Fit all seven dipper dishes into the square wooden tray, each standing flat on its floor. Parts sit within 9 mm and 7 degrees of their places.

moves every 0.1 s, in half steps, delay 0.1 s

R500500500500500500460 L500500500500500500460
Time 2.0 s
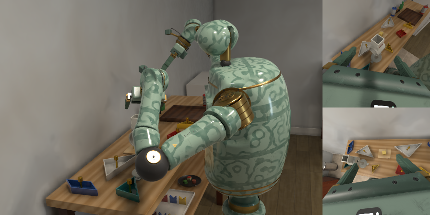C517 R495575649435576496505509599110e564568705 L474594564474561575597516521110e484604466

R495500509506500498460 L496504501499498498460
R485500523516502496460 L490510502498496494460
R475502546525504492470 L481518501494492490471
R467504569530504490500 L471526498490486487500
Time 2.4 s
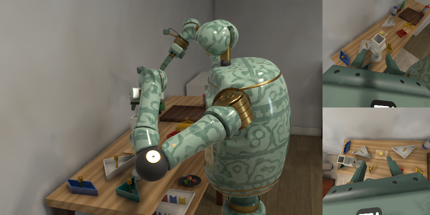C517 R492576654438578505506498600040e564564704 L472596564474564572596512524040e484604467

R466514589527504487500 L465532499489482483500
R468528603523504487500 L460538497489480483500
R469548601516500485500 L456540492489478483500
R470566592507494484500 L456540487487476484500
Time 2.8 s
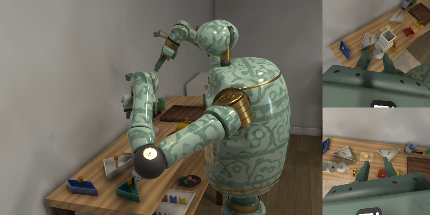C517 R484582674446582519506481598040e562571706 L463605563473573563593502537040e483604469

R465584568500488485500e461618509 L457540483488476485500
R459598542495482487500e468606500 L455540479489476487500
R456606513493476488500e481582495 L457540472489474489500
R454604486491472488500e480558493 L460536469489474489500
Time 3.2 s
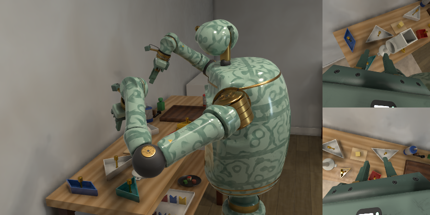C517 R475603684453588509490485598040e556593706 L454614559471581551584497554040e483603469

R451600464491470488500e471550492 L460534469489476489500
R450594445490468491500e458552487 L459534467488476492500
R452586429491466493500e450558481 L461534462489476494500
R456578416491464495500e443560475 L462530459491476495500
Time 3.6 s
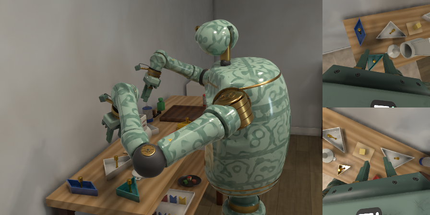C517 R465624674460591492466493594040e547604704 L445621552469587539573496568040e483603468

R459570407492462497500e440560468 L464530458491476495500
R463564401493462499500e440556464 L465528456491476495500
R470552402495466498500e442548463 L468524457492478497500
R476542408496470500500 L472520462492480497500
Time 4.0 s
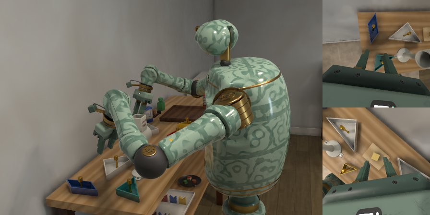C517 R457638653467592478442499582040e534616696 L437628542466590527559498580040e484603466

R482530423496476501500 L479514468495484498500
R490520444498482501500 L487510477496488500500
R496510467498488501500 L492504486
R499502487 L498500494
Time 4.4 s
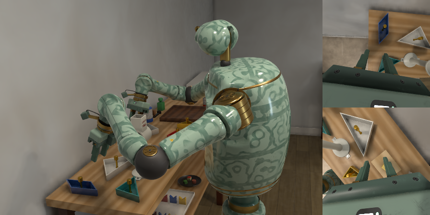C517 R454643641471591472431500572040e528620691 L433630537465591521552500586040e485602465

R501500497 L502498499500498500500
hold
hold
B497497498
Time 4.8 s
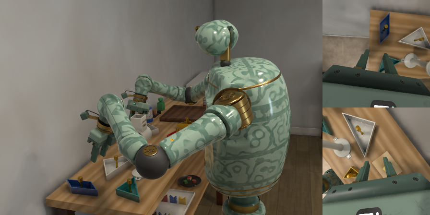C517 R454643641470591472431500572040e528621691 L433630537465591521551500586040e485602465

B491490493
B483481488
B478476484
B477475484
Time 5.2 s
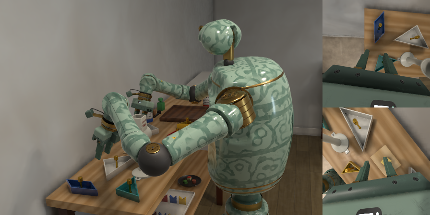C517 R464643651470591473433500574040e539621699 L439630548466591522554500584040e488602474

B481479486
B488487491
hold
hold
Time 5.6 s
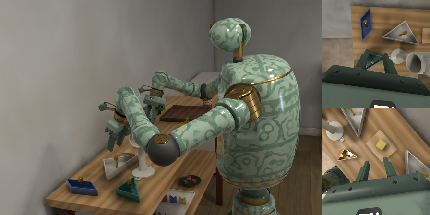C517 R473643660469591473435500576040e549621705 L446630558466591523556500583040e492602482

hold
hold
hold
R491498482500494500500 L488504503500492500500
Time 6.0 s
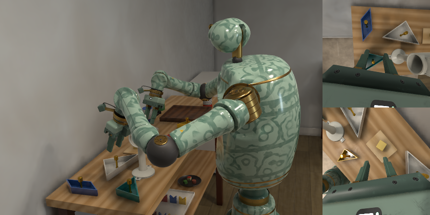C517 R473643659469591474435500576040e549621705 L445630557466591523556500583040e492602482

R476498460500486500500 L468510502501484502500
R462500442500480500500 L452514504501478502500e487494520
R453502426498474501500 L445518507501470504500e482482524
R446502412499470503500 L434522507501464504500e480480532
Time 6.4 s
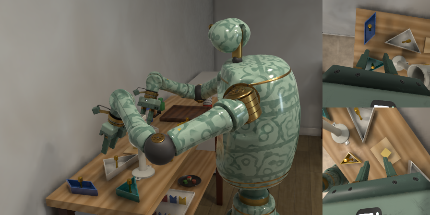C517 R465643647473591469425500566040e537621699 L436634558462591517541500591040e489601487

R441502405499466503500e419488444 L427526505501462504500e478482541
R437504402499464503500e422480439 L425530506500462506500e478482548
R439508402496466501500e424484427 L428534507500462506500e478484552
R439510402496466501500e430486416 L431538506500462506500e480486558
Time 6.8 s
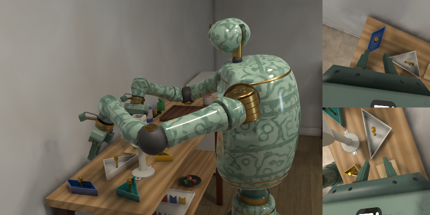C517 R451644626482591462410500545040e519618684 L420641560456590506514500599040e484597497

R440516403497466503500e434484410 L436542506500466504500e483492561
R445524410499468503500e445484410 L448544504501472504500e487494555
R452534422499472503500 L462546502501480504500e491498542
R469538448498482501500 L479538502500488504500e496504527
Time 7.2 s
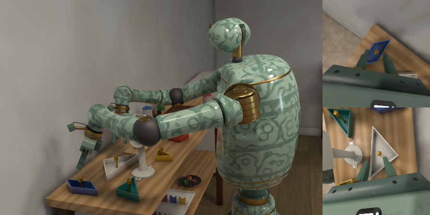C517 R439650607491590458402500522040e507614665 L408651561454589497493500600040e481596509

R486538475498492501500 L494528500e500506511
R497526493 L500516500e501504502
R500512500 L503506501
hold
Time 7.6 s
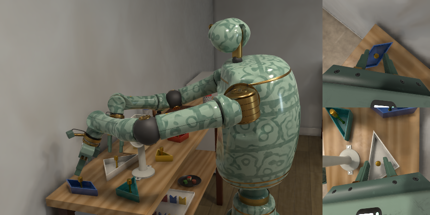C517 R437656604492590457402500518040e506615660 L407655561454588495491500600040e481596511

hold
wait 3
R502498499
R504498499 L502498499
hold
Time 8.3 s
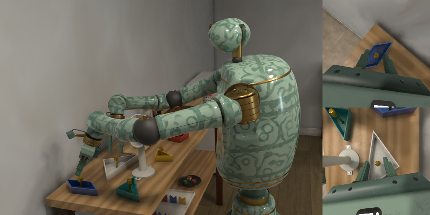C517 R437656604492590457402500518040e506616660 L407656561454588495491500600040e481597510

hold
hold
R500504500 L497508503502500499500
R498512501 L496520506
R498524501 L498528505
